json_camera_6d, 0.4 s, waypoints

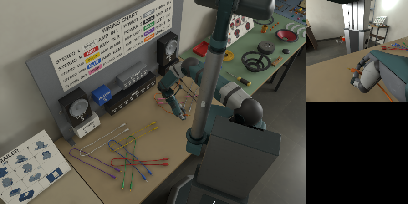R 205 90 1590, 66 51 55, -6 77 -64, 1, tips 18 35 106, 19 56 108, 6 45 63. Base. Camera 1326, 0 -64 -77
{"arm": {"position": [0.205, 0.090, 1.590], "rotation": [0.752, -0.386, -0.534, -0.059, 0.768, -0.638], "gripper": 0.001, "thumb": [0.018, 0.035, 0.106], "index": [0.019, 0.056, 0.108], "middle": [0.006, 0.045, 0.063]}, "base": [0.000, 0.000, 0.000]}

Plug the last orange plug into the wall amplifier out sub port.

{"arm": {"position": [0.187, 0.076, 1.599], "rotation": [0.604, -0.144, -0.784, -0.263, 0.892, -0.367], "gripper": 0.001, "thumb": [0.018, 0.039, 0.104], "index": [0.019, 0.051, 0.105], "middle": [0.006, 0.045, 0.063]}, "base": [0.000, 0.000, 0.000]}
